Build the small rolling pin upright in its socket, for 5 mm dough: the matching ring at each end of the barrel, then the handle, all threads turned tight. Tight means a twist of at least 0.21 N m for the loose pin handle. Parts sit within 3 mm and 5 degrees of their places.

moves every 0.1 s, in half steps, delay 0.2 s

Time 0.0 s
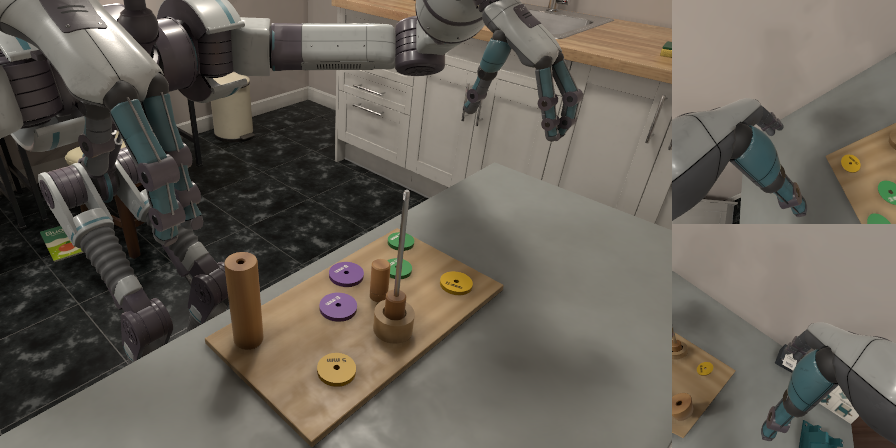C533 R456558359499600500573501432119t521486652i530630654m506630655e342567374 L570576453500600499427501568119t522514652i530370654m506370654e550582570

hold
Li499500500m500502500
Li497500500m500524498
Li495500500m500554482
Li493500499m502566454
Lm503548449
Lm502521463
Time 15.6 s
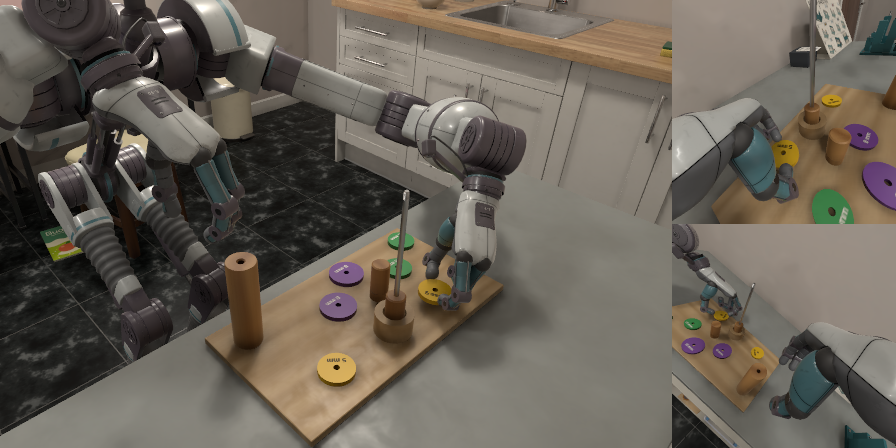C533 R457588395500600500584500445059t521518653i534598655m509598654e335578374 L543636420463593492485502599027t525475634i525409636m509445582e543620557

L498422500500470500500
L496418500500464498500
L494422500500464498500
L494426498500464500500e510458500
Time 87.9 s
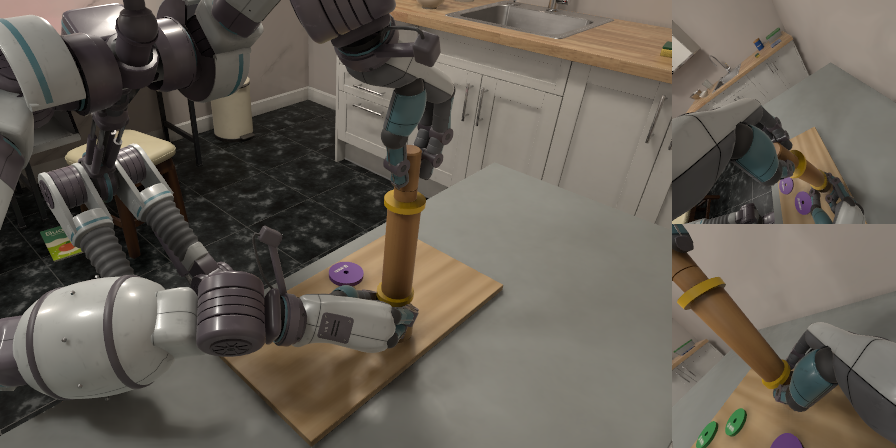C533 R522632403548547574584500445011t522536653i523579655m509556579e361632383 L523574404500600501419500441019t523462653i534425654m509420654e499512501

L498506500498614502500t501472490m500516493e614556601
L498506500498614502500e614582597
L500506500498612502500e606596594
L504506502498610504500
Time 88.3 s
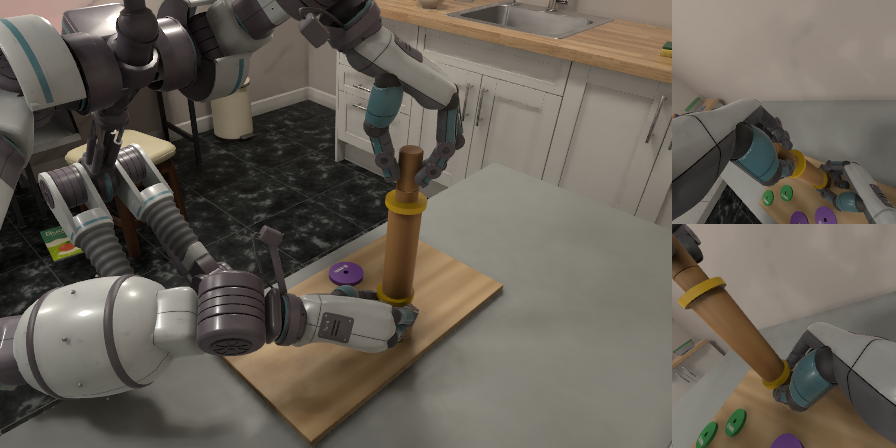C533 R522632403549547574584500445011t522536653i523579655m509556579e361632382 L523574404501600501405500530018t523461653i534425654m508420654e523523522

L502506500498606504500
L500506500498600504500e549562562
L500506500498592502500
L502506500498588502500
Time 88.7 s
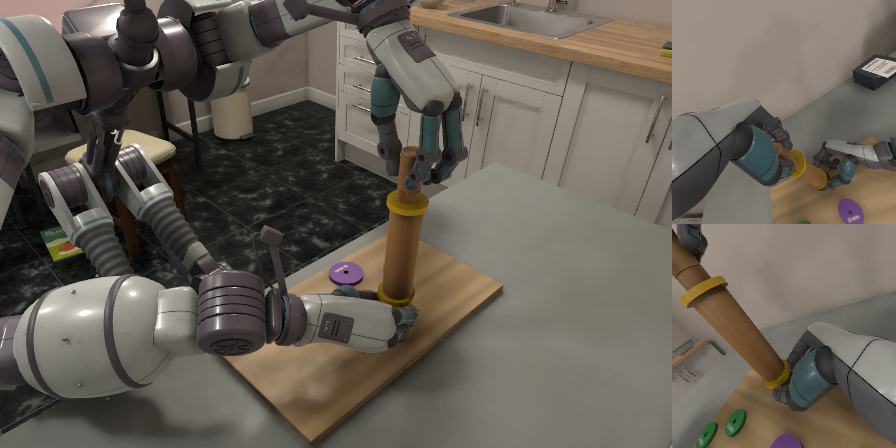C533 R522632403548547574584500445011t522536653i523579655m509556579e361631382 L523574404501600501451500587018t523461653i534425654m508420654e536538536

L502506500500588504500e524566507
L504506500500588504500
L500504498500588504500e510576464
L500504496500592504500t500473490e501602432
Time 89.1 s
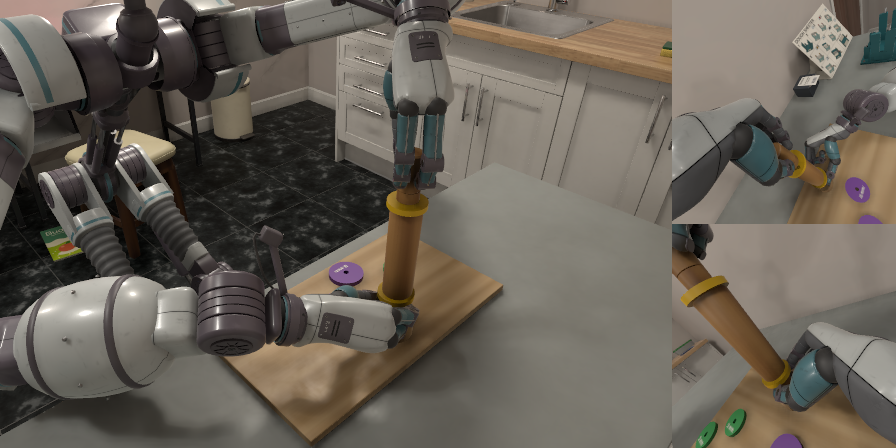C533 R522632403548547574584500445011t522536653i523579655m509556579e361631382 L523574404501600500505500600018t523461653i534425654m508420654e541550538

L500504496502592502500e486604405
L502506502502574502500
L502504504502550502500
L502504506502526502500
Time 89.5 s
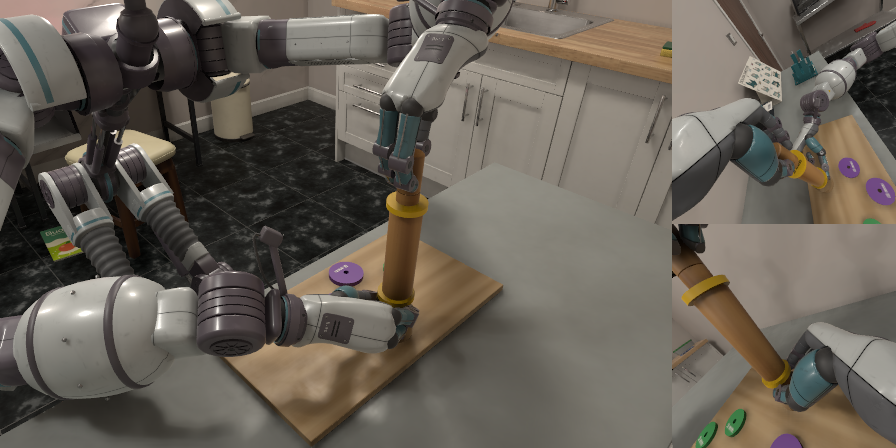C533 R522632402548547574584500445011t523536653i523579655m509556579e361631382 L523574404500600499561500579018t522461653i534425654m508420654e540568524

L500504502
hold
hold
L500502500502498500500t499479493i498509497m500512495
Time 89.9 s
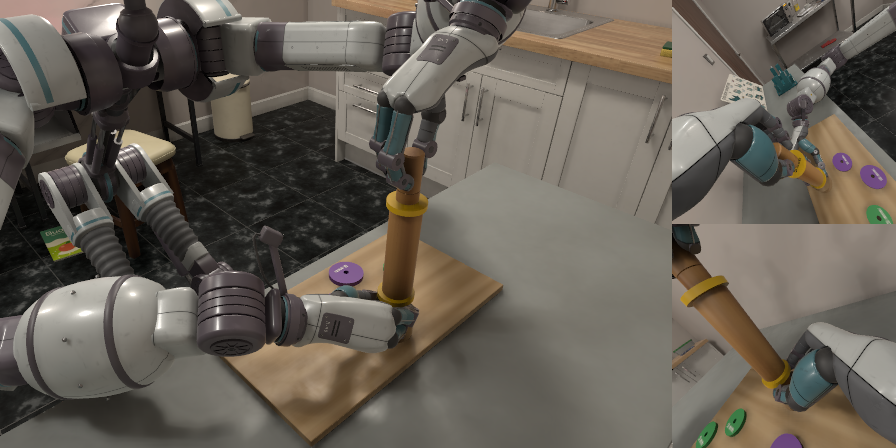C533 R522632403548547574584500445011t522536653i523579655m509556579e361631383 L524574405500600499570501571018t522461653i534425654m508420654e539569521

L500502500502494500500t500493498i499503499m500504498
L498502496500482500500t500501500i500499500m499500500
L498502494500464498500m500499500
Rt504530490i506469488 L498502496500440498500t501500500i500499500
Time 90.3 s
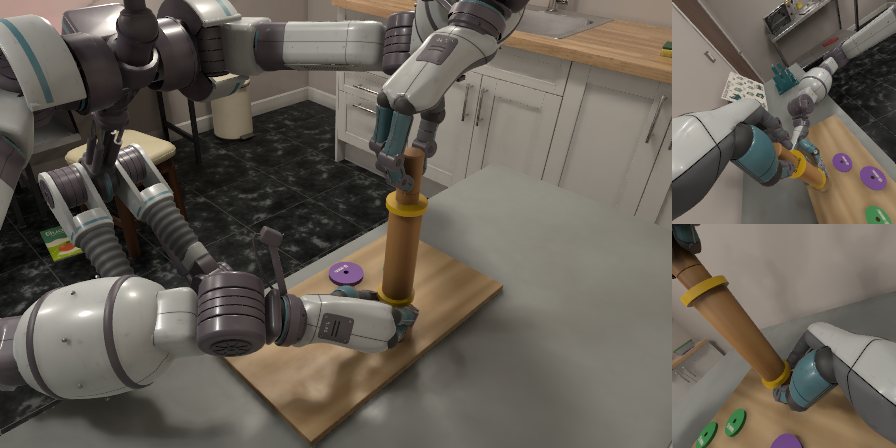C533 R522632403548547574584500445011t522536653i523579655m509556579e361632382 L524574405500600500565500576020t522463653i534425654m508419654e539569522

L498502500500420500500t501500500i500499500m500499500
L500500502500410500500t501502500i500497500m500497500e514466553
L500498502498408498500t500506500i500491500m500494500
Rt501529490i498468486 L498498502498410498500t499508500i499488500m501494500
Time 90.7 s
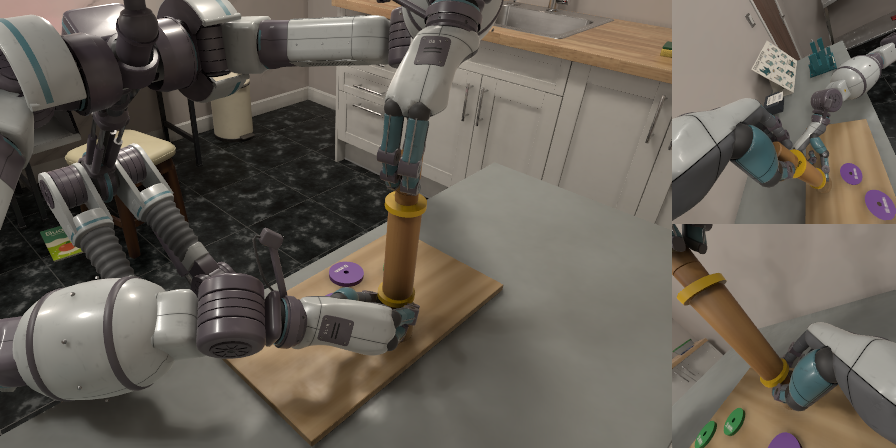C533 R522633402548547574584501445010t525537653i531580656m509556579e361631383 L523575404500600501517499598026t523466653i534422654m508417654e542565531

L498502500498410498500t499507499m501497500
Rt502529490i493468486 L500500498498408498500t499505499i500497500
Rt503531489 L498498498500404498500
L496496500500400498500t501498500
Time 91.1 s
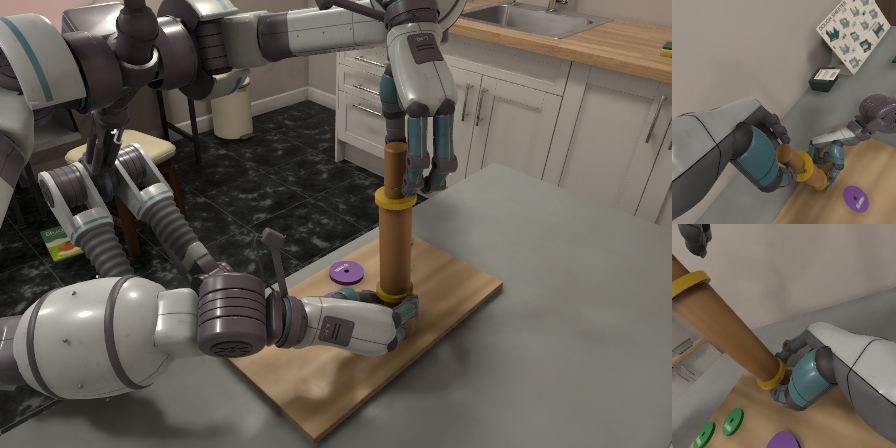C533 R522633403547547575584503445011t524535653i540576655m509556579e362631383 L524575404499600500445500583045t520477653i534411654m509412654e541556533

Rt507532488i491469486 L496498500502398498500t501497500
L496500498502398498500t502495500e447436428
L498500498504400498500t501495500e431406431
Rt511531489i502471488 L498496500504400498500e419398431
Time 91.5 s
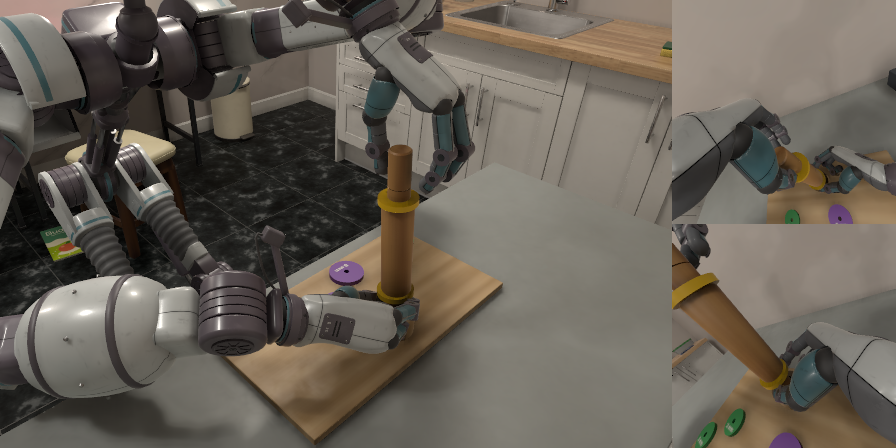C533 R523632403548547574584501445011t521536653i527578655m509556579e362631382 L523575404499600499406499533042t521475653i534412654m509412654e534546521

L498494500502398498500e415416426
L498498500504398498500e407428422
Ri499470488 L498500500504400498500e393424424
L498498500504406498500e381424427
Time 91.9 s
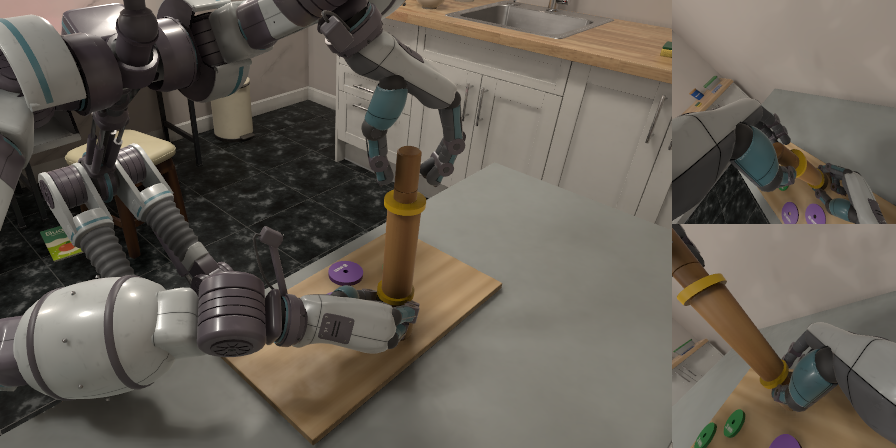C533 R522633403548547574584500445011t524535653i531578655m509556579e361632382 L523575404499600499408499460039t522472653i534412654m509412654e517528506

L498494502502416500500e385440433
Ri505472490 L498492500502426500500e391462435
L502494498502438498500e401480436
L504496494500450498500e411494442
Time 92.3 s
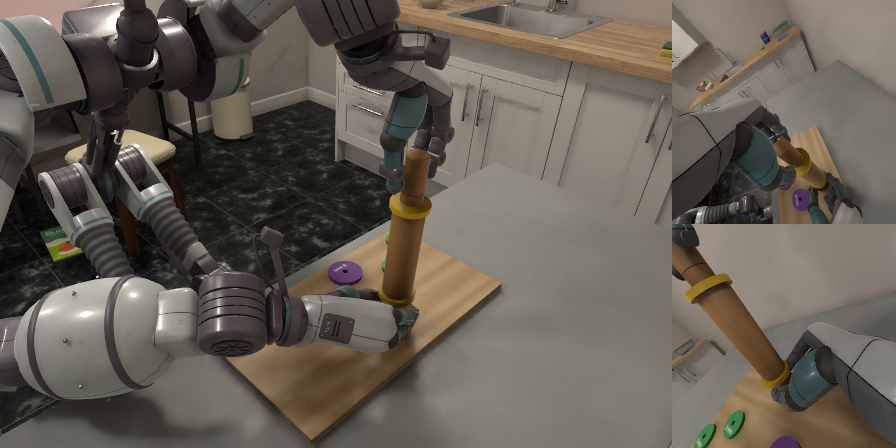C533 R522632403548547574584499446011t525535653i523578655m509556579e362632382 L523575404499600500450500414039t522472653i534412654m509412654e494516492

L504498496500468500500e436502457
L502498498500486500500
hold
Rt505532489i504472489
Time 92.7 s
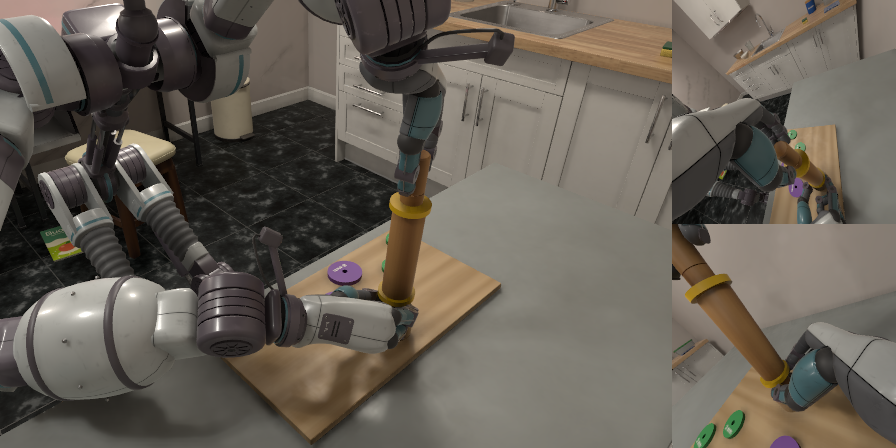C533 R522633403548547574584499445011t526535653i524578655m509556579e361632383 L524574403500600500474500404039t522472653i534412654m509412654e481515483

hold
L502502498t500499500i500502500m500503500
L504502496i499500500m500501500
Lt501490498i499504499m500505498
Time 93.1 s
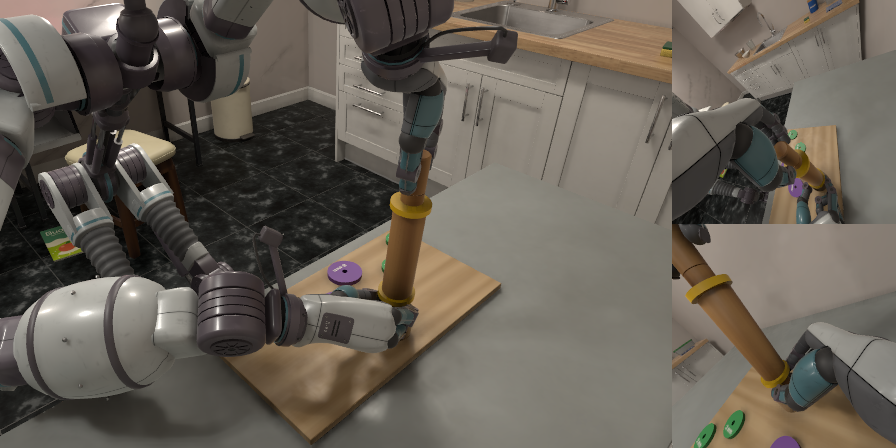C533 R522632403548547574584499445011t525535653i523578655m509556579e361632382 L524574403500600500473500404039t522471653i534412654m509413654e481516483

L502500498t500499500i500501500m500501500
Lt500498500i500501500m500502500
Lt500491499i500504500m500505499
Lt499502501i500501501m500499501
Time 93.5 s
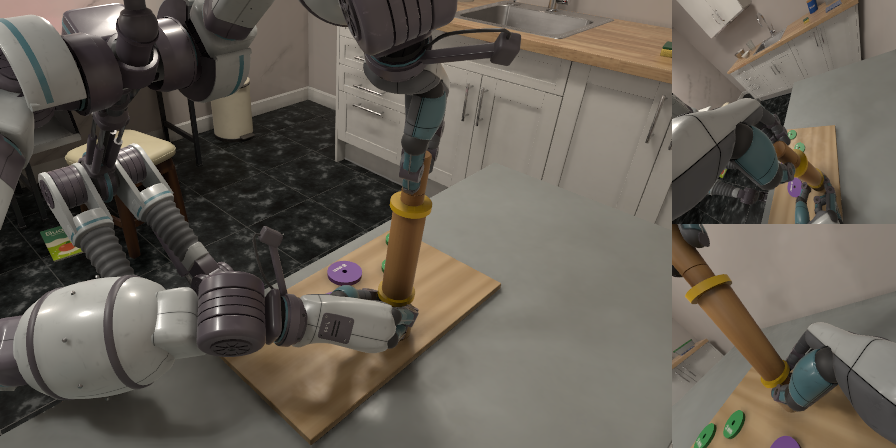C533 R522632403548547574584500445011t525535653i523578655m509556579e361632382 L525574403500600500473500404032t522467652i533414654m509416654e481517483

Lt500498500i500501500m500501500
Rt504532489 Lt500505501i500498500m500499501
Li500498500m500504500
hold
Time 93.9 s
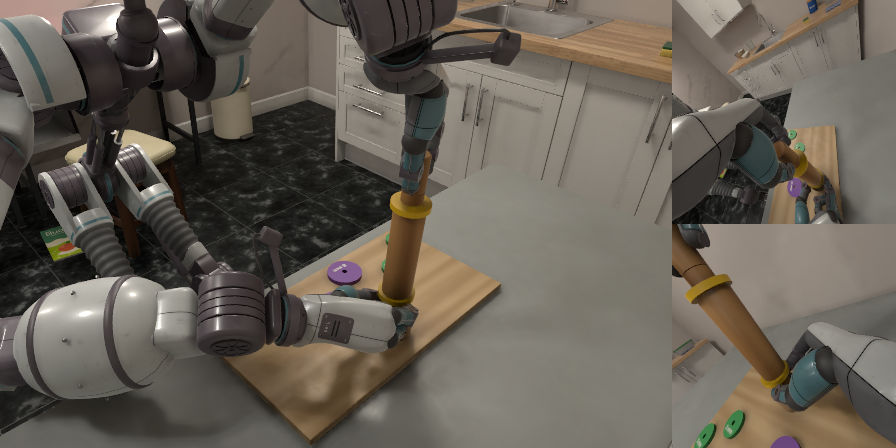C533 R522632403548547574584500445011t525535653i523578655m509556579e361632382 L525574403500600500473500404030t522466653i533415654m509417654e481517483

Lm500505500
Lm500505500
Lm500505500
Lm500501500
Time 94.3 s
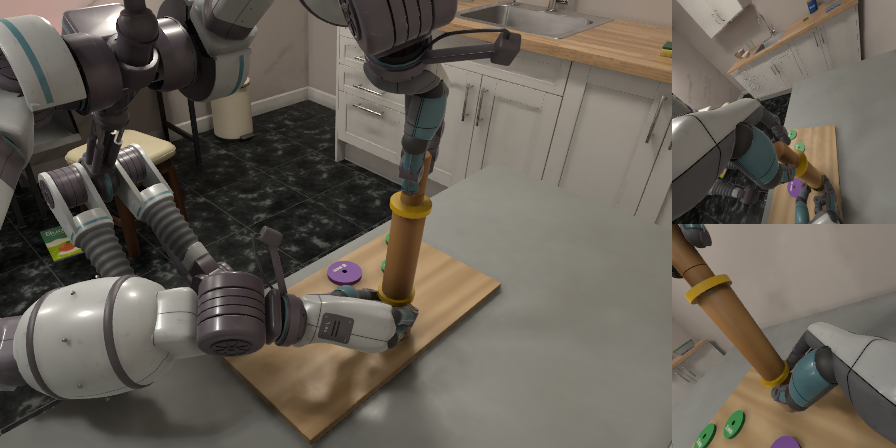C533 R522632403548547574584500445011t525535653i523578655m509556579e361632382 L525574403500600500473500404029t522468653i533414654m509422654e481517483

Lt501489498i500505499m500504498
Lt501480495i499509498m499508496
Lt501487497i499506499m499505498
Rt503531489i505471489 L500500502500502500500t500489497i500504499m499508497
L494500506500516500500t500487497i500505499m500509497e511482520
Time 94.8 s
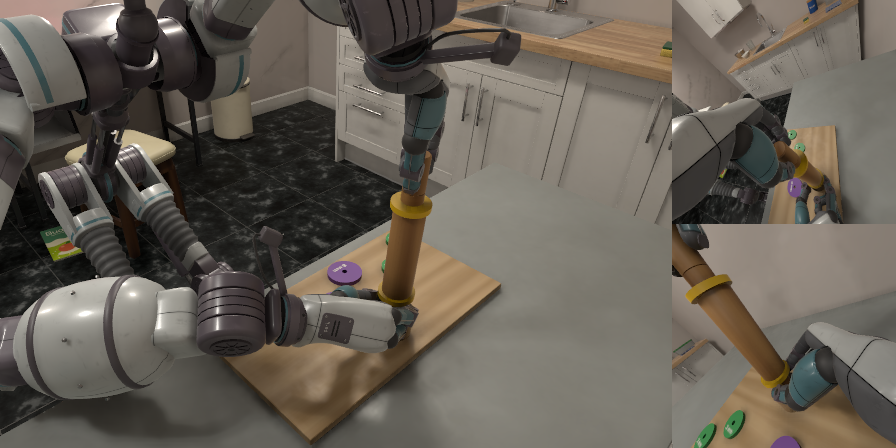C533 R522632403548547574584500445011t525535653i523578655m509556579e361632382 L525575403500600500473500404021t522463652i533419654m509424654e481517483

L488502511500536500500t500484495i499507498m500510496e528466547
L492504510500568500500t500482495i499508498e557462570
L498504504500596502500t500481494m499510496e592478590
L500504500500610502500t501479493i499510497m499511495e618506601
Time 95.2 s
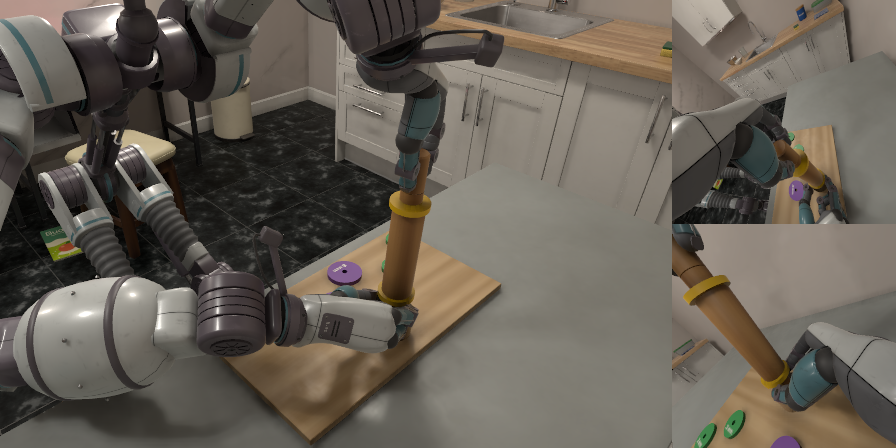C533 R522632403548547574584500445011t524535653i523578655m509556579e361631382 L523575404500600500456500410020t523462652i533419654m509426654e487511491

L500504500498612502500t501476492i498512497m499512495e635536604
L500504500498612502500t501475491i498513496e623542605
L500504500498612502500t501474491i498515496m500512495e610550603
L498506500498614504500m500513495e614584595
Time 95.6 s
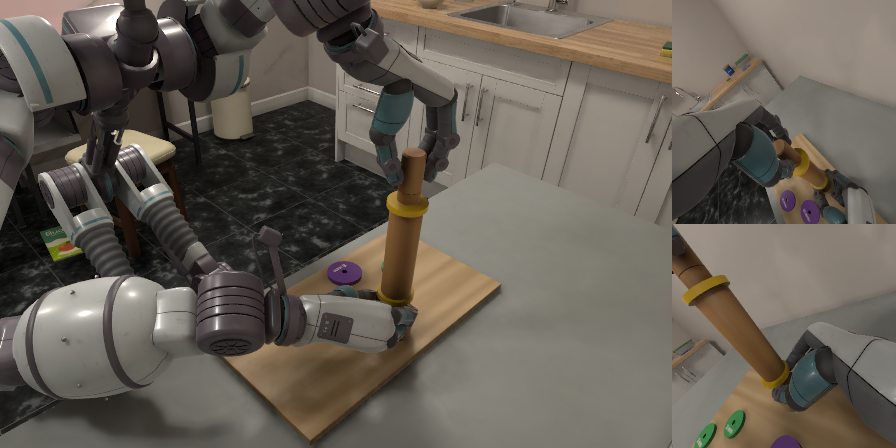C533 R522632403548547574584500445011t524535653i523578655m509556579e361631382 L523574404500600501402501479017t523461652i534418654m508428653e511515512

L500504500498612504500e612610587
L506506502498610504500
L504506500498608504500
L500506500500602504500e549568560
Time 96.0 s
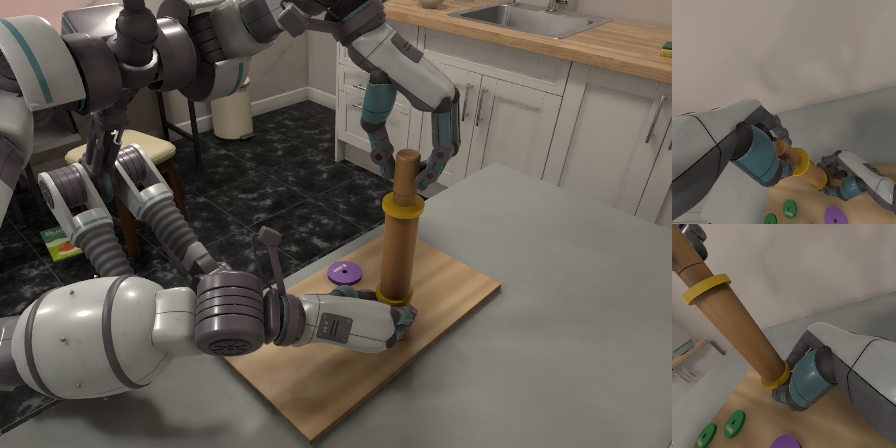C533 R522632403549547574584500445011t523535653i523578655m509556579e361631382 L523574404501600501413500549017t523461652i534419654m508428654e532533530

L500506500500594504500
L500506500498590504500e529562523
L502506498498588504500
L502506498500588504500
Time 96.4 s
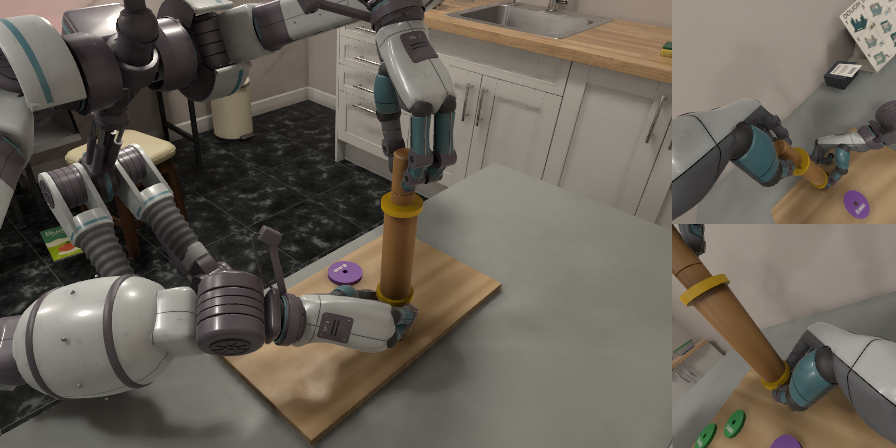C533 R522632403549547574584499445011t523535653i523578655m509556579e361632382 L523574405501600501467500594017t523461652i534419654m508428654e540546539

L500504498502588504500e508582454
L498504496502592504500t499474490m500511494e497608424
L500504498502584504500e486594415
L502504504502564502500
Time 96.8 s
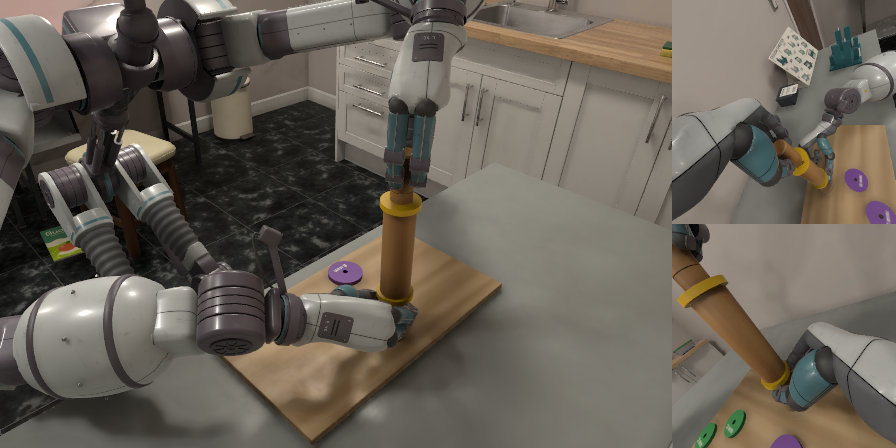C533 R522632403549547574584499445011t522535653i523578655m509556579e361632382 L523574405501600499539500592017t523461652i534419654m508428654e542563531

Rt504532489 L500504506502540502500
L500504504504518502500
Lt499479494i497513497m500509496
Lt498483495i497511497m501508497
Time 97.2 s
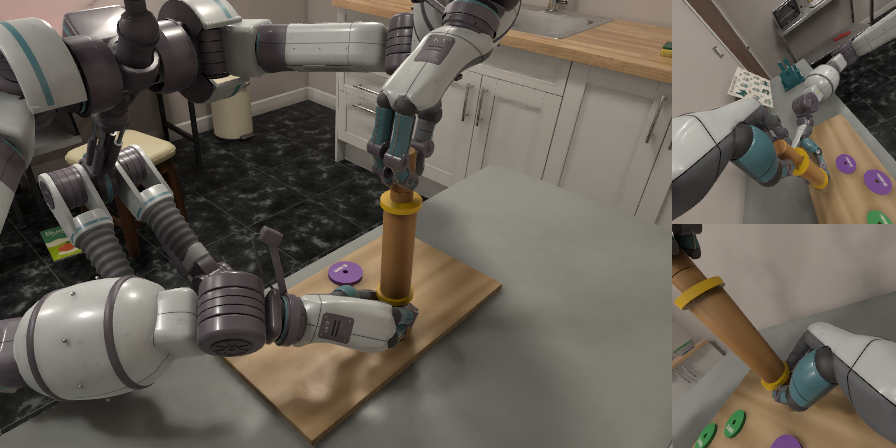C533 R522632403549547574584499445011t522535653i523578655m509556579e361632382 L523574405500600499566501575017t522461652i534419654m508428654e540570522

Lt498481494i497512496
Lt499489497i499507498m500505498
L500502500500498500500t501498500i501500500m499501500
L498502498500490500500t501500500i501499500m499499500
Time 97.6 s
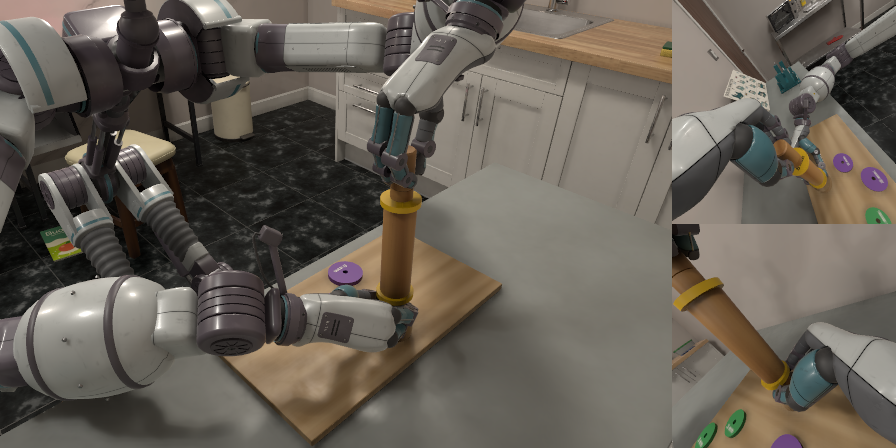C533 R522632403549547574584499445011t522535653i523578655m509556579e361632382 L524574405500600500566500575018t521462653i533419654m509428654e540570522

L496502496502474500500i501499500
L496502496502454500500t501500499i500499500m500499500e512482536
L498502498500430500500t501500499i500499500m500499500
L500500502498414498500t502504500i500495500m500495500e517464563
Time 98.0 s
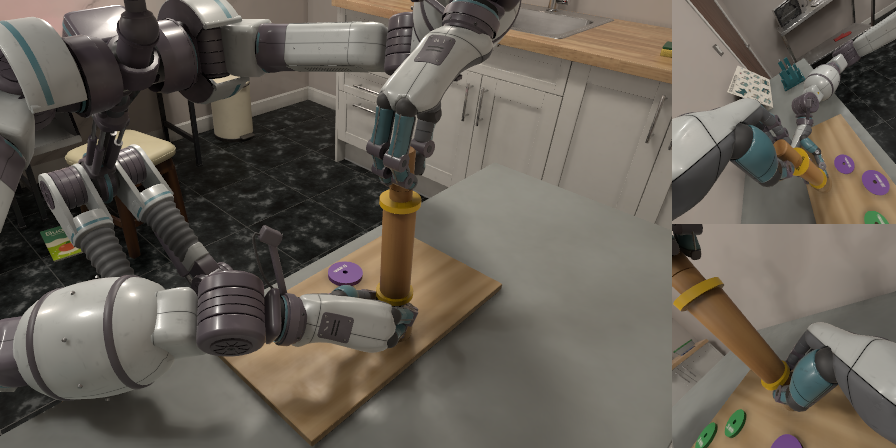C533 R522632403548547574584500445011t522535653i523578655m509556579e361632382 L523575405500600501551499586021t521463653i535417654m508426654e541568526

L500500502498408498500t501509500i500491500m500486500
L498498500498410500500t500510501i499493501m501483500e501448534
Re500500502 L498498498498410500500t499505500i499497500m501490500e491432518
L500498500498408498500i499501500m501498500
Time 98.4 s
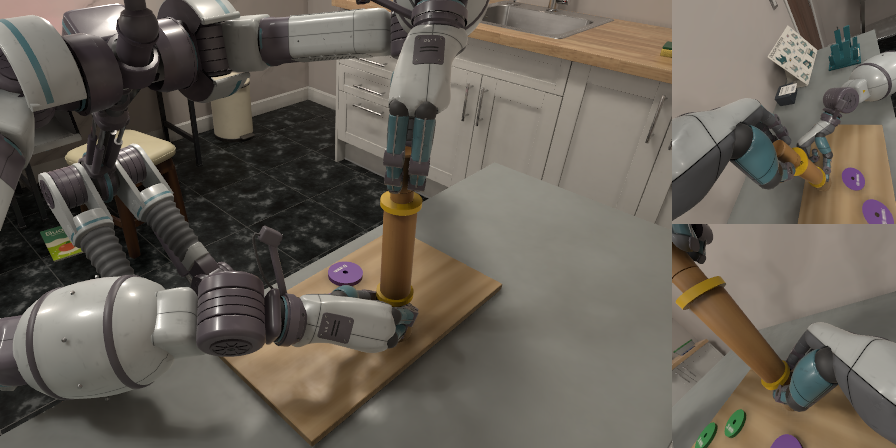C533 R522632403548547574584500445011t522535653i523578655m509556579e361631383 L523575405500600501498499600035t522469653i534411654m508417654e543560535

L500502500500404498500t500499500i500502500e475440473
L500498498500398498500i500503500
L500498498502392496500e455442432
L500498498502388496500
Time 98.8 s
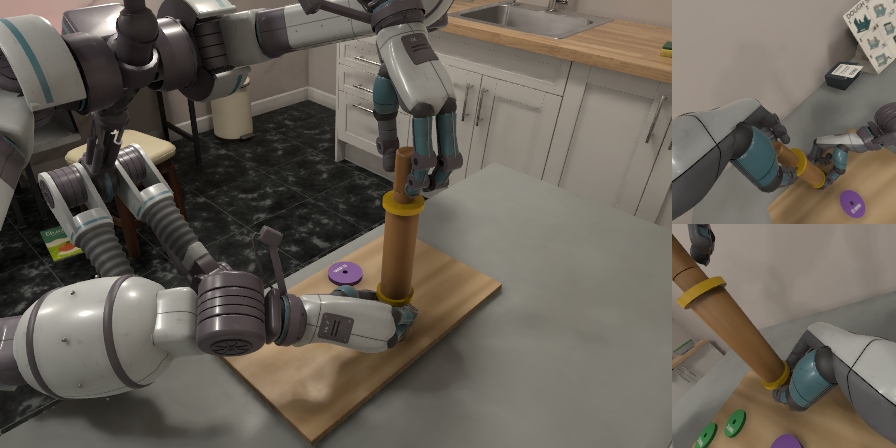C533 R522632403548547574584500445011t522535653i523578655m509556579e362632383 L523575405498600500428499569041t522472653i534411655m509412654e538547531

L498496498502388496500e436448409
L498500498502388496500e418422413
L500496500504388496500e410426414
L500496500504390498500e398424416
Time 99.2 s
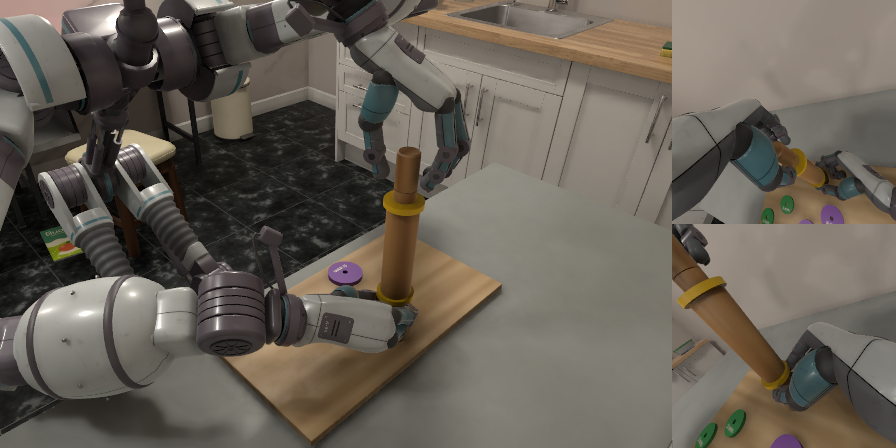C533 R522632403548547574584500446011t523535653i523578655m509556579e362632383 L523575405498600499400498495040t522472653i533412654m509412654e526535514

L502500500504394498500e383418421
L502494500502406496500e381422431
L500492500502420496500e389446435
L502494500502428498500e393464436
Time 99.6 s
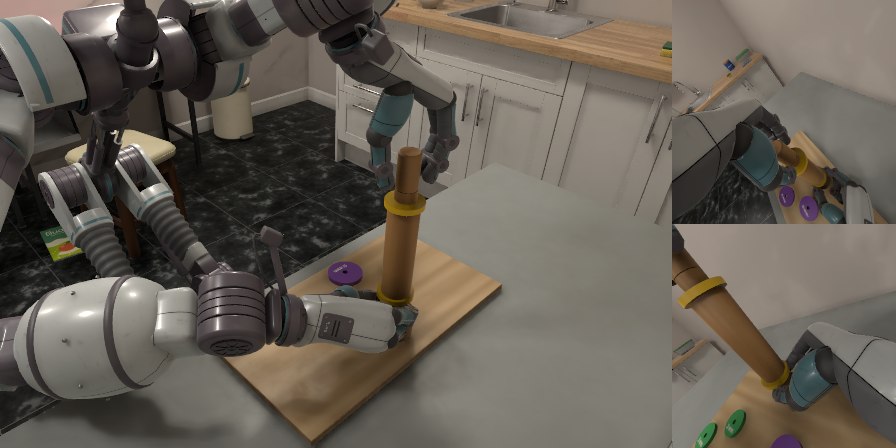C533 R522632403548547574584500446011t523535653i523578655m509556579e362632383 L523575405499600500431499428040t522472653i533412654m509412654e504519498

L510498492500440500500e399486432
L513496485500456498500e413504436
L509498488500476498500e448512458
Le479504485
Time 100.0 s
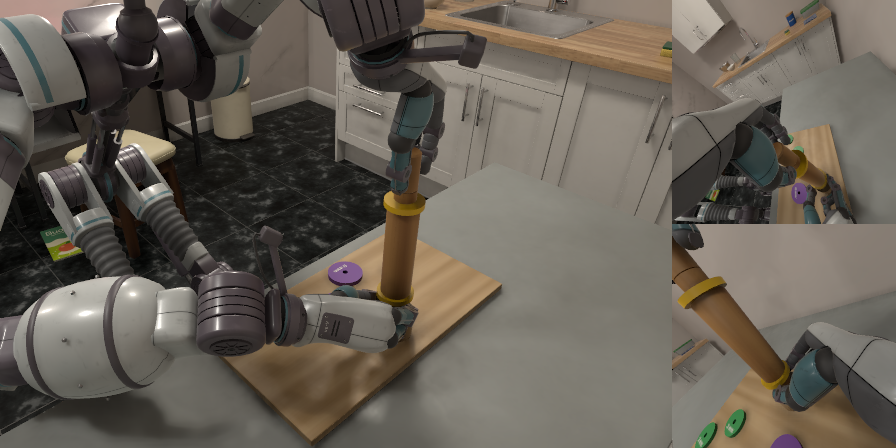C533 R522632403548547574584500446011t523535653i523578655m509556579e362632383 L524575404499600500466499406040t522472653i533412654m509412654e483516485

hold
L502500502500500500500
L500500500
Li500501500
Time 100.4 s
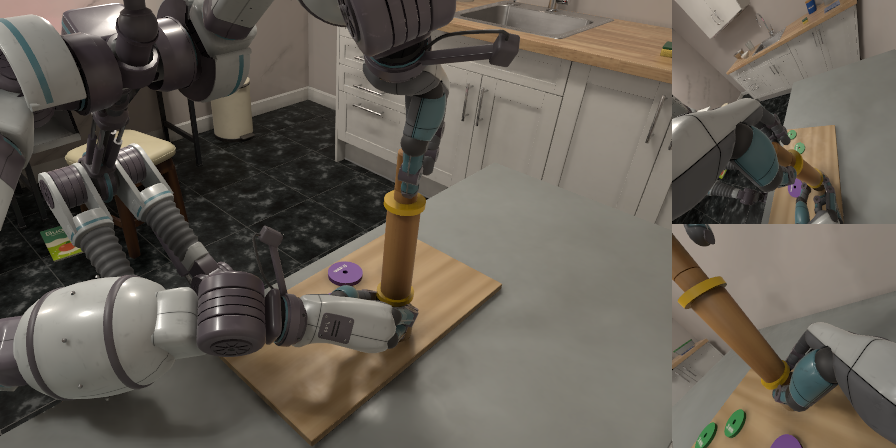C533 R522632403548547574584500445011t522535653i523578655m509556579e361632383 L525575403500600500473500404040t522472653i533412654m509412654e481516483

L498500502t500501500i500499500
L496500504t500495500i500502500m500502500
L496500504t499500500i500501500m500500501
Lt500498500i500502500m500503500
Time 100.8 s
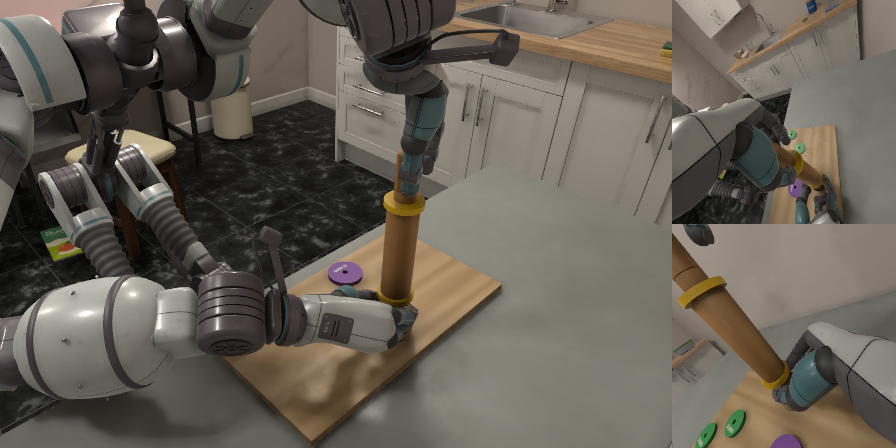C533 R522632403548547574584500445011t523535653i523578655m509556579e362632383 L524575403500600500473500404040t522472653i534412654m509412654e481516483

Lt500492499i500504499m500504499
Lt500501500i500501500m500501500
Lt500499500i500501500m500501500
Lt500502501i500499501
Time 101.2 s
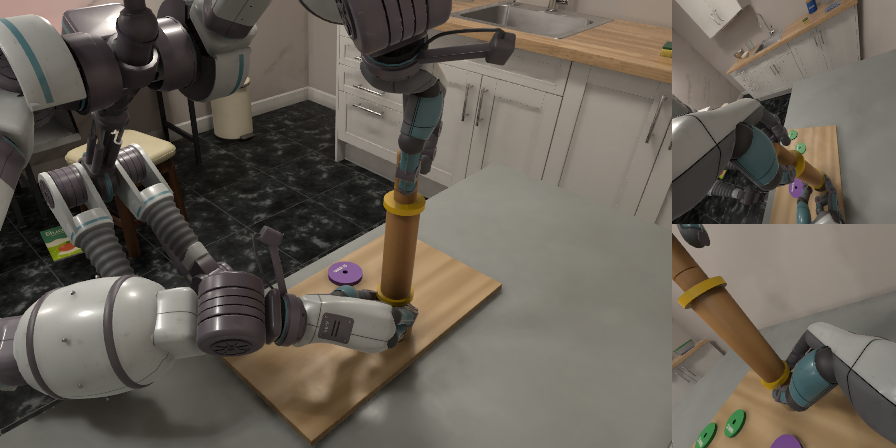C533 R522632403548547574584500445011t523535653i523578655m509556579e362632383 L524575403500600500473500404031t522467653i533416654m509415654e481515483

Lt500497500i500503500m500504500
Lt500496500i500504500m500504500
Rt503532489 Lt500496500i500505500m500505500
Lt500497500i500504500m500505500
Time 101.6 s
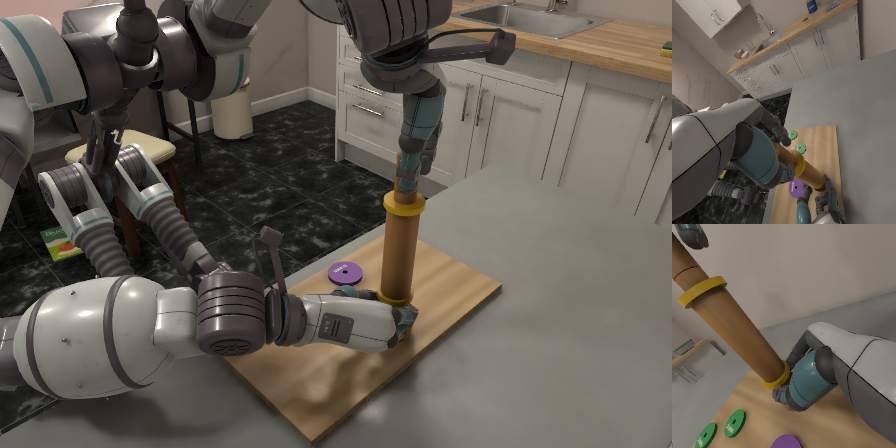C533 R522632403548547574584500445011t523535653i523578655m509556579e361632383 L524575403500600500473500404027t522466653i534418654m509418654e481515483

Lt500502500i500505500m500499500
Li500505500m500499500
L500500498i500505500
Li500505500
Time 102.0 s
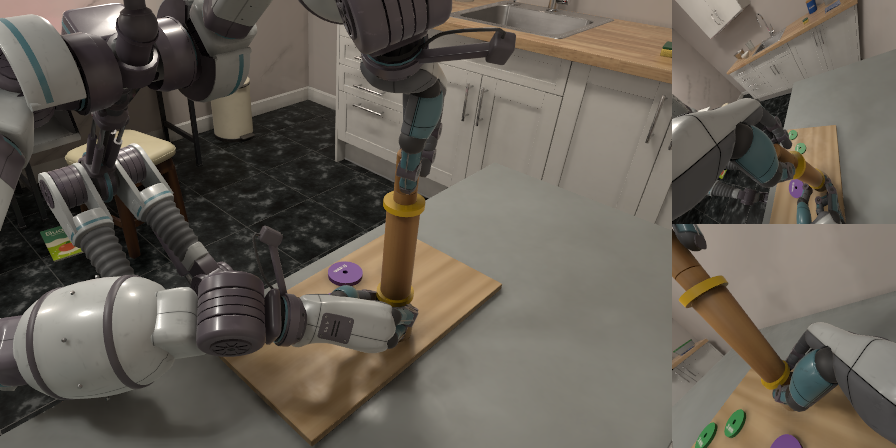C533 R522632403548547574584500445011t522535653i523578655m509556579e361632383 L524575404500600500473500404025t521467653i534424655m509418655e481515483

L500500500t500498500i500501500m500502500
Lt501486497i499505498m499507498
Lt502475493i498510496m499512495
hold
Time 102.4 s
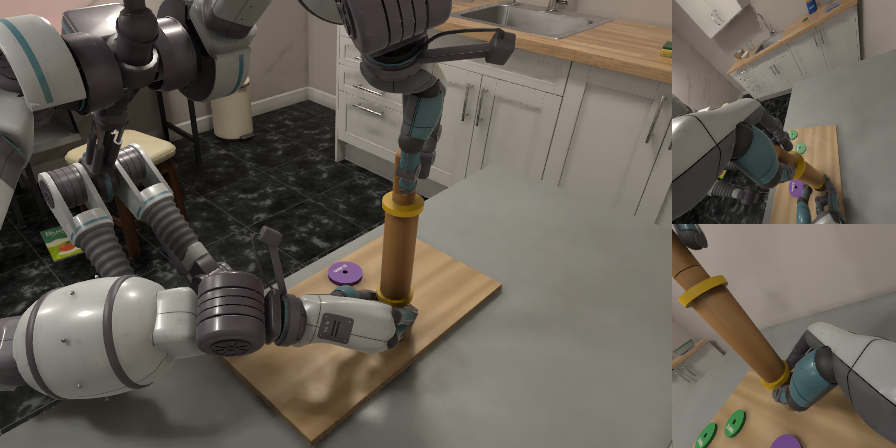C533 R522632403548547574584500445011t522535653i523578655m509556579e361632383 L524575403500600500473500404020t522463653i533428654m509419655e481515483

Lt502481494m500512495
L496502502500514500500e509488514
L492504506500532500500t501482495e526476535
L494504506500560500500t501480494i499509497m499513495e557474560
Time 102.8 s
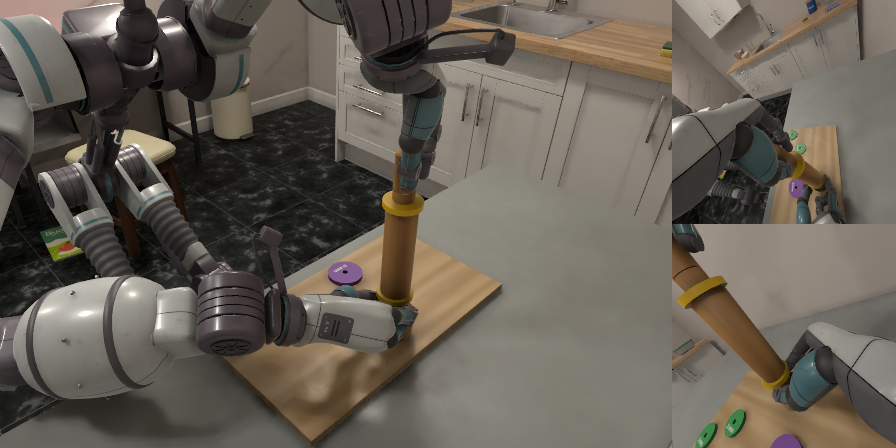C533 R522632403548547574584500446011t522535653i523578655m509556579e361632383 L524575404500600500466500406017t523462652i533429654m509419654e481514485

L500506502500586502500t501477493i498510497m499514495e587484580
L502506500500598502500t501474491i498511496m499516494e610504591
L500506500500600502500t501473490i498512495e614522593
L500506500498602502500e610532591
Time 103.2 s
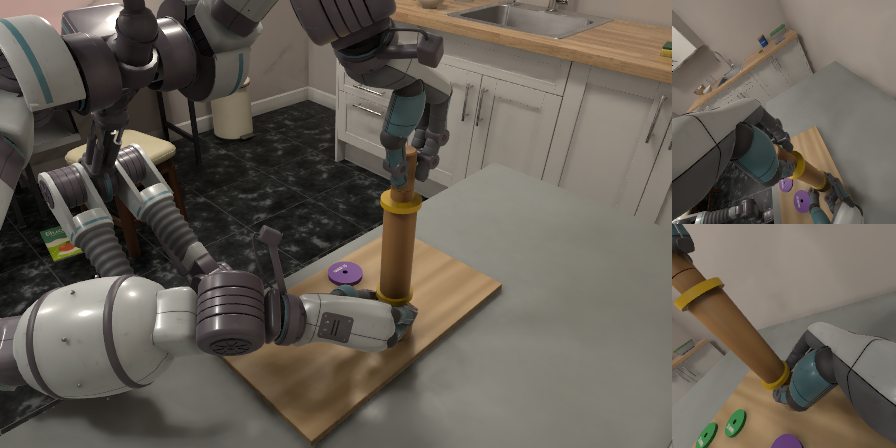C533 R522632403548547574584500445011t522535653i523578655m509556579e362632383 L523574404500600501418500443016t523461652i533429654m509419654e497511500

L500506498498602502500e598532594
L500506500498602502500e600552592
L500506500498600502500e604582584
L502506500498600502500i497510497m499517493e601604578
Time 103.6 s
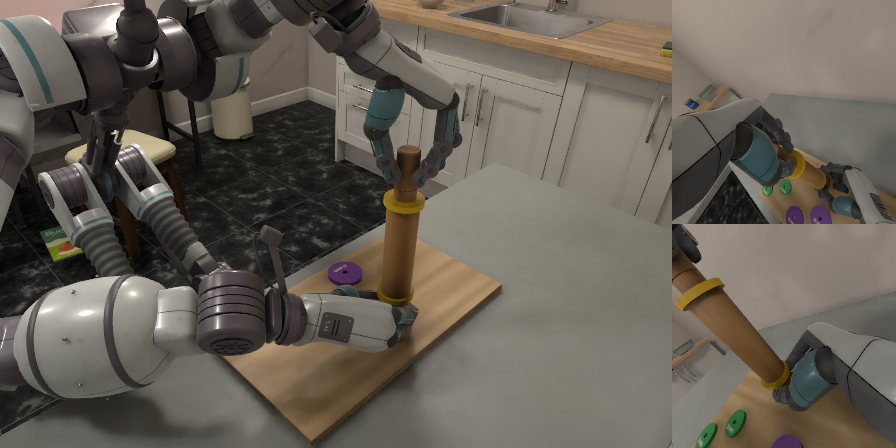C533 R522632403548547574584500445011t522535653i523578655m509556579e362632383 L523574404500600501400500505015t523461652i534431653m509419655e518519518

L504506500498600502500
L502506502498602502500
L500506502500602504500e549564560
L502506502500596504500
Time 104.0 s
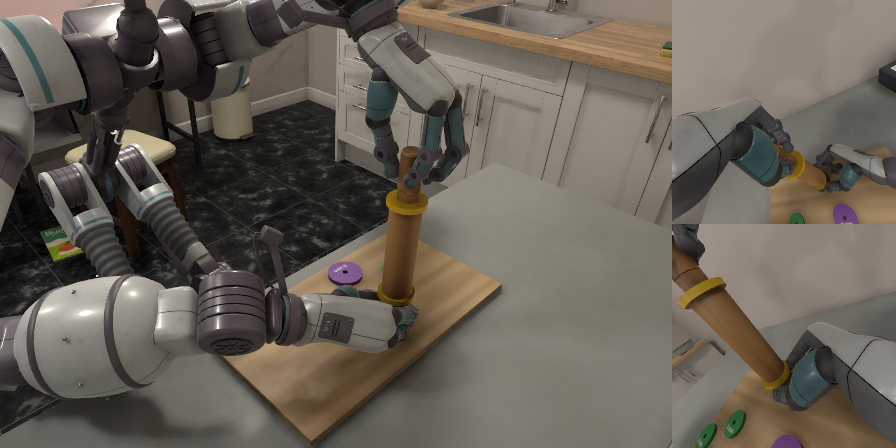C533 R522632403548547574584500445011t523535653i523578655m509556579e362632383 L523574404501600501436500577015t523460652i534431654m507419654e535536533

L504506500498590504500t500475491
L504506498498588504500e522562505
L504506498500588504500
L502506498500588504500
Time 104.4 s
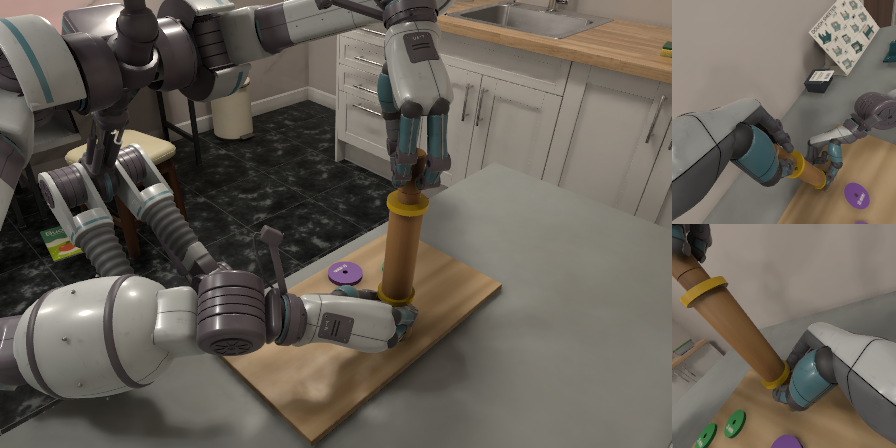C533 R522632403548547574584500445011t523536653i523579655m509556579e362632383 L523574404501600500489500599015t523460652i534431654m507419654e541549539

L500506498500590502500e498552450
L502506500500588502500t499475491i498509496
L506506502502570502500
L508504502502548502500
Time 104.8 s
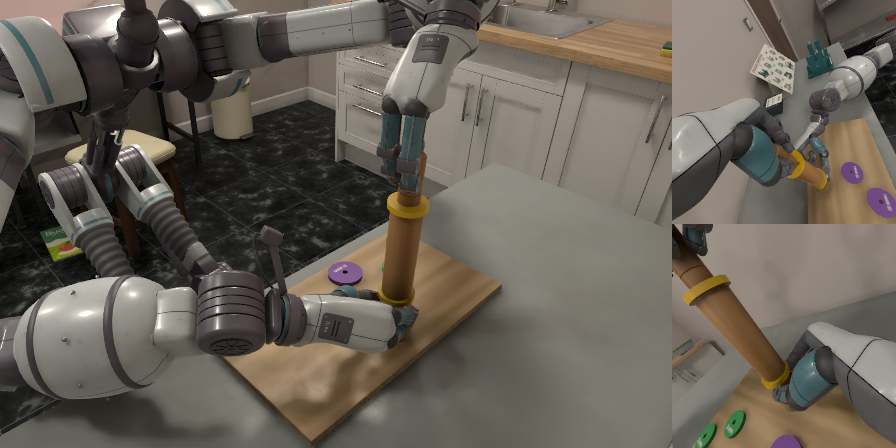C533 R522632402548547574584500445011t523536653i523579655m509556579e362632382 L523574405501600499551500586014t523460652i534431654m507419655e541559530

L506504502502524502500
hold
hold
hold
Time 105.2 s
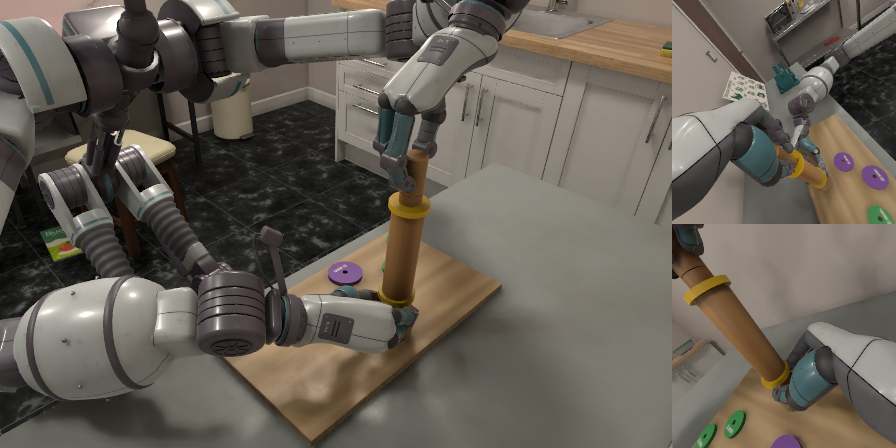C533 R522632402548547574584500445011t523536653i523579655m509556579e362632382 L524574405500600499568500573014t522460652i534432653m507419655e540562525

Rt501531488 L500504500502498500500t498482494i498506498m501513495
L500502500502494500500t499495499i499502500m500504499e500490508
L498502496500482500500t500501500i500499500m499500500
L494504494500464500500m499500500e509482530
Re500504498 L496504496500440500500t501500500i500499500m500500499e510466552
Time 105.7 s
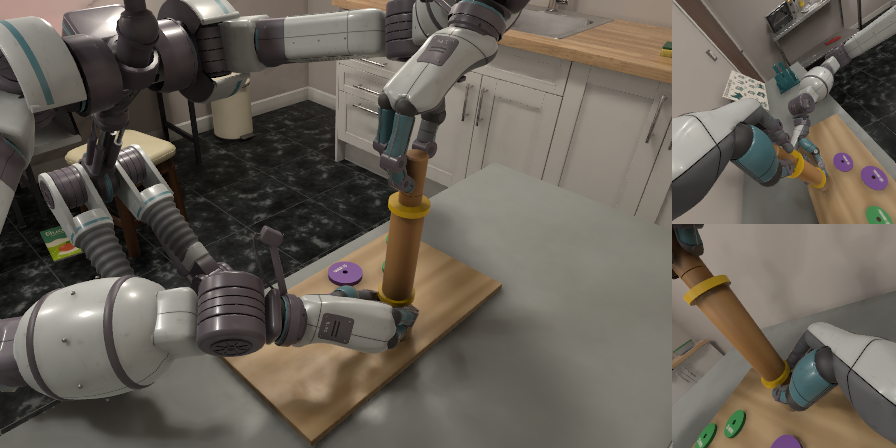C533 R522632402548547574584500445011t523536653i523579655m509556579e361631383 L524574405500600500566500575016t522461652i534431654m507418655e540560526

L500500498500422498500t500500499i500498500m501499500
L500498502500414498500t500503500i500496500m500497500e502442554
L500498500498414500500t500507500i501488500m501493500
L500498500498414498500t499511501i500483501m501491500
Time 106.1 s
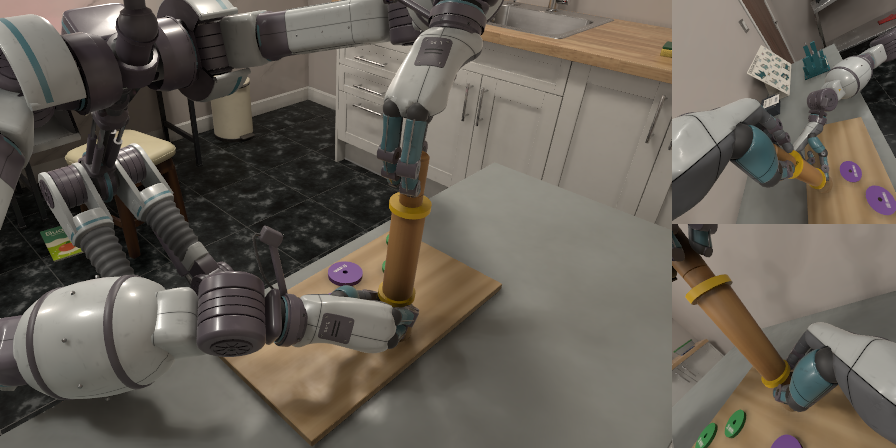C533 R522632403548547574584500445010t522537653i523579655m509556579e362632383 L523575404500600501517499599021t522463652i534429653m507416655e541551537

L500500500498412498500t499507501i500487501m501495500
L500500498498412498500t500503501m501500500e485472483
L500500498500408498500m501503499e488508450
L500502498502398498500t500499500
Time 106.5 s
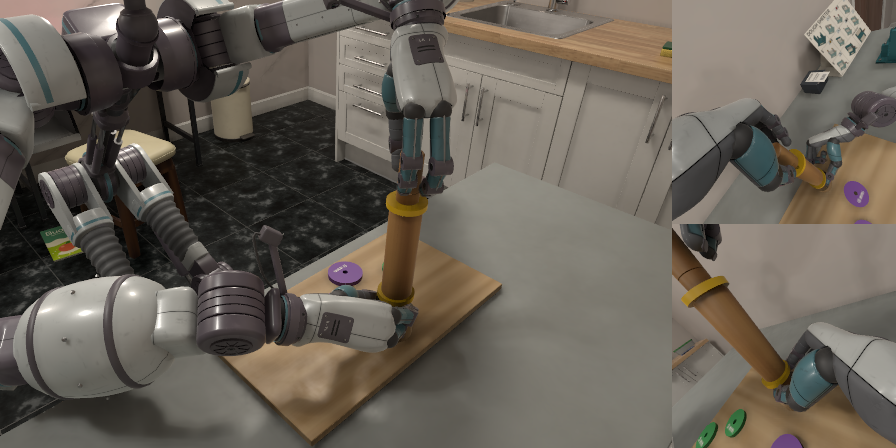C533 R522632403548547574584500446011t522536653i523579655m509556579e361632383 L523575404499600500455500589041t521473653i534413654m508409655e539542538

L500502498502390498500m500502500
L498496498502388496500e438440413
L498498498504388496500e430446405
L498496498504388496500e426458401
